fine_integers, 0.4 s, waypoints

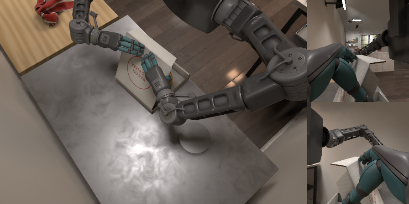R 335 -8 1070, -65 47 -60, 2 79 61, 96, tips 19 -14 122, 21 106 124, 4 106 125, -13 107 122. L 327 132 1068, -58 -57 -59, -13 77 -62, 96, tips 19 14 122, 21 -106 124, 4 -106 125, -13 -107 122. Base. Camera 649 450 1782, -26 -29 -92, -74 67 0
33479,-842,106981,2685,-23203,-7967,9600,1879,-1398,12206,2102,10610,12403,401,10597,12549,-1276,10704,12181,32712,13246,106848,-1068,-23499,8817,9600,1889,1377,12156,2109,-10609,12408,395,-10632,12531,-1255,-10705,12167,0,0,0

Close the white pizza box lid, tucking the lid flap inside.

33287,-430,106759,2777,-22887,-7955,9117,800,-647,12286,2096,10602,12445,402,10614,12548,-1265,10638,12188,32600,12813,106763,-1203,-23225,8771,9096,884,709,12239,2100,-10522,12412,399,-10602,12517,-1245,-10637,12174,-8,-2,0
